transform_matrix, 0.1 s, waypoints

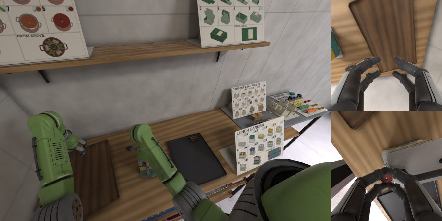R 469 -36 1019, 0 0 -100, 91 -41 0, 0, tips 19 -3 145, 18 3 145, -18 3 145, -18 -4 146. L 592 290 1110, 17 3 -99, 16 99 6, 27, tips 18 21 147, 18 -21 147, -18 -22 147, -18 22 147. Base. Camera 115 -27 1683, 72 -25 -65, -32 -95 0
right matrix: 0.409 0.913 -0.001 0.469 0.913 -0.409 0.003 -0.036 0.002 -0.002 -1.000 1.019; gripper: 0.000; thumb: 0.019 -0.003 0.145; index: 0.018 0.003 0.145; middle: -0.018 0.003 0.145; ring: -0.018 -0.004 0.146
left matrix: -0.973 0.159 0.169 0.592 0.166 0.986 0.030 0.290 -0.162 0.057 -0.985 1.110; gripper: 0.027; thumb: 0.018 0.021 0.147; index: 0.018 -0.021 0.147; middle: -0.018 -0.022 0.147; ring: -0.018 0.022 0.147
base: 0.000 0.000 0.000

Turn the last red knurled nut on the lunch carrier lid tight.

right matrix: 0.398 0.917 -0.001 0.468 0.917 -0.398 0.002 -0.035 0.002 -0.001 -1.000 1.019; gripper: 0.008; thumb: 0.018 -0.015 0.146; index: 0.018 0.016 0.146; middle: -0.018 0.015 0.146; ring: -0.018 -0.016 0.147
left matrix: -0.974 0.159 0.161 0.592 0.166 0.986 0.027 0.291 -0.155 0.053 -0.987 1.110; thumb: 0.018 0.022 0.147; ring: -0.018 0.021 0.147
base: 0.000 0.000 0.001
